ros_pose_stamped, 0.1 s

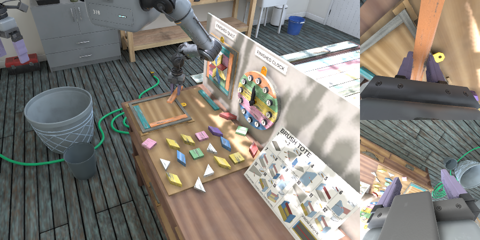R 528 -77 635, 0 0 -100, 0 -100 0, 94. L -243 153 94, 11 -2 -99, -11 99 -3, 32. Base. Camera 1057 757 1034, -71 -31 -63, -41 91 1
right_pose: {position: {x: 0.5284, y: -0.0765, z: 0.6346}, orientation: {x: -1.000, y: 0.000, z: 0.000, w: 0.001}}
right_gripper: {position: 0.0940}
left_pose: {position: {x: -0.2428, y: 0.1526, z: 0.0936}, orientation: {x: -0.055, y: 0.997, z: -0.012, w: 0.053}}
left_gripper: {position: 0.0322}
base: {forward: 0.0000, left: 0.0000, turn_left: 0.000}

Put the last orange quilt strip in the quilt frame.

right_pose: {position: {x: 0.5289, y: -0.0767, z: 0.6347}, orientation: {x: -1.000, y: 0.000, z: 0.000, w: 0.000}}
left_pose: {position: {x: -0.2218, y: 0.1127, z: 0.0953}, orientation: {x: 0.081, y: 0.996, z: -0.014, w: 0.035}}
left_gripper: {position: 0.0212}
base: {forward: -0.0001, left: -0.0001, turn_left: 0.000}
